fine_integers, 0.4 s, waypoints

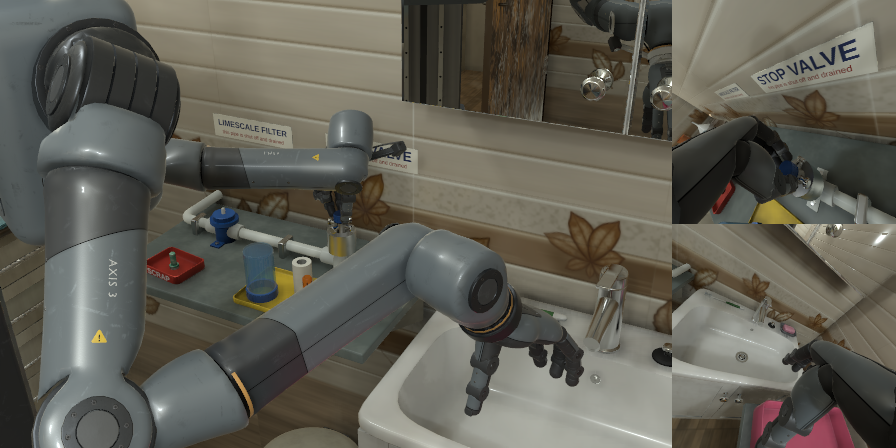R 390 -425 215, 0 1 -100, 100 0 0, 96, tips 17 -13 122, 29 106 123, 6 107 125, -18 107 121. L 569 183 127, 0 1 -100, -22 -98 -1, 19, tips 17 -28 124, 25 -64 125, 6 -63 125, -13 -40 66. Base. Camera -158 -917 819, 48 74 -48, 82 -57 -5
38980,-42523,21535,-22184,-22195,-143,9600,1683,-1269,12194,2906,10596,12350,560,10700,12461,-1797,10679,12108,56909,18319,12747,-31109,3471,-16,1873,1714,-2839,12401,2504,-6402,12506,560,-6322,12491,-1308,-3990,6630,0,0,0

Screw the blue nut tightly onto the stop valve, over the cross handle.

38942,-42489,21566,-22189,-22199,-143,9600,1682,-1267,12195,2905,10594,12350,560,10698,12462,-1797,10676,12109,56919,18330,12722,-27917,14128,-25,193,1979,-5291,11499,2402,-5156,12034,560,-5312,11974,-1313,-3995,6108,0,0,-3
